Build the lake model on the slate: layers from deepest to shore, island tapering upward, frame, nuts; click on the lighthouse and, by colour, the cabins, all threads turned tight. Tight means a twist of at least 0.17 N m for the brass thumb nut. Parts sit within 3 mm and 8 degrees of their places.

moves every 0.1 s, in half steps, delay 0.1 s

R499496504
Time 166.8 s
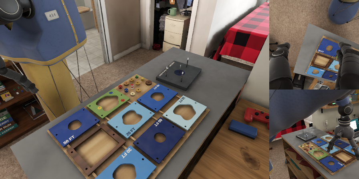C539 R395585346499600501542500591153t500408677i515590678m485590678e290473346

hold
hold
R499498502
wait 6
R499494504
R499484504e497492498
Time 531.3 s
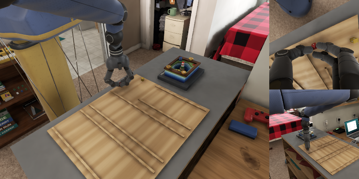C539 R475629427501600500595499532003t500485659i515515661m485505658e432497340

R556414520499498502500
R588440529
R610468536499496502500
R621488538500494500500e567496558
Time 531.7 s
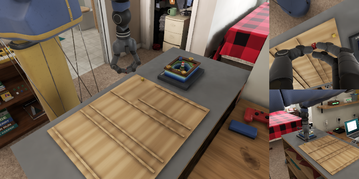C539 R487612430500600500594500533002t500485659i515515661m485504657e437485345

R622496540e568500564
R622498540501496498500e568504568
R622498540499496497500e567506573
R621498538499496497500e565508576
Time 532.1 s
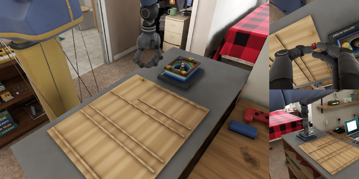C539 R514611438499600500593501536002t500485659i515515661m485504657e453484360

R621498538499496497500
R622498540499496497500
R625498539499496497500
R623498538499496497500e560510602
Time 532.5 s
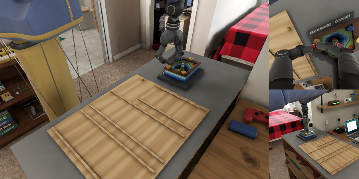C539 R542611446499600501592501539002t500485659i515515661m485504657e468486378

R619500537498496496500
R611504535498496496500
R597512530498496496500
R562520519
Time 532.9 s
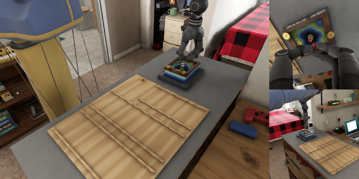C539 R571611455498600500591501542002t500485659i515515661m485504657e483490407

R529524510
R509516501
hold
hold
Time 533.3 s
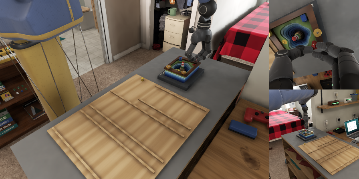C539 R578616457499600500591501542002t500485659i515515661m485504657e485494411

hold
hold
R498504503
R498508503
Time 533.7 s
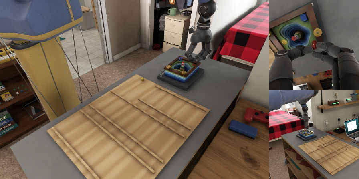C539 R578616457500600500590500543002t500485659i515515661m485504657e484494411

R498508503
R499508502
R499506502
R498506503
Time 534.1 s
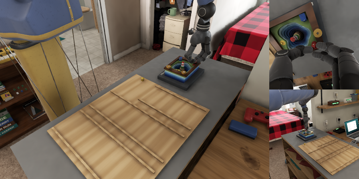C539 R578618457500600500590500543002t500485659i515515661m485504657e485495411

R498504503
R499504502
R499504502
R498504503
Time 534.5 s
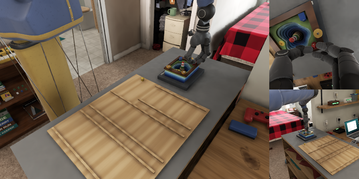C539 R578619457500600500590500543002t500485659i515515661m485504657e485496411

R498504503
hold
hold
R499498502
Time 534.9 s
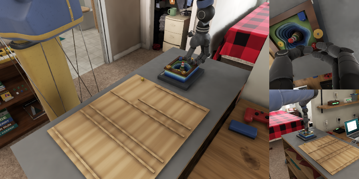C539 R578621457500600500590500543002t500485659i515515661m485504657e485497412

Rt500506497i500489494
hold
Rt500505498i500492496
Rt500502499i500497499
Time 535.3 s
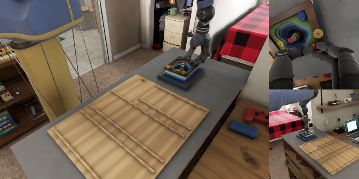C539 R578621457500600500590500543002t500485659i515515661m485504657e485497412

Rt500499500i500501500m500501500
Rt500498500i500503500m500502500
Rt500496500i500504500m500504500
Rt500495499i500505500m500505500
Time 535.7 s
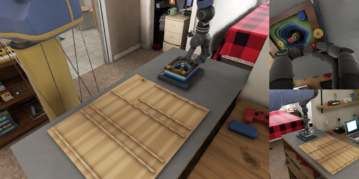C539 R578621457500600500591500543005t500483660i515516661m485505657e485497412

Rt500495499i500505499m500512501
Ri500502499m500511502
Rt500499500m500509502
hold
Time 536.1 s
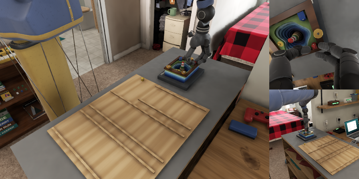C539 R578621457500600500590500543018t500478659i515521660m485515658e485497412

hold
hold
R498496503i500499500
R498488503
R499478502e502488504
